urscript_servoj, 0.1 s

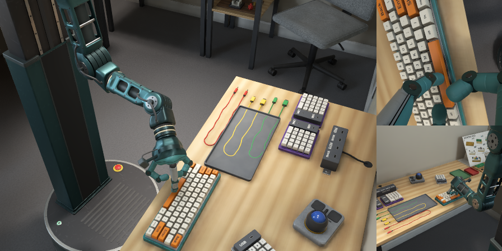R joints 4 2 88 -47 -44 -124, 510 -117 852, 30 -23 -93, -72 58 -37, 10, tips 0 0 153, 17 10 113, -17 10 113. Torso joints 779. Base. Camera 959 -689 1784, -42 60 -69, 82 57 0
servoj([0.0716, 0.0433, 1.5313, -0.8146, -0.7596, -2.1667])
rq_move(238)
set_thumb([0.000, 0.000, 0.153])
set_index([0.017, 0.010, 0.113])
set_middle([-0.017, 0.010, 0.113])
set_torso([0.779])
set_base([0.000, 0.000, 0.0000])

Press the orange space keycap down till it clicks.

servoj([0.0699, 0.0538, 1.4583, -0.8702, -0.7201, -2.0955])
set_middle([-0.017, 0.010, 0.112])
set_base([0.000, 0.000, -0.0002])
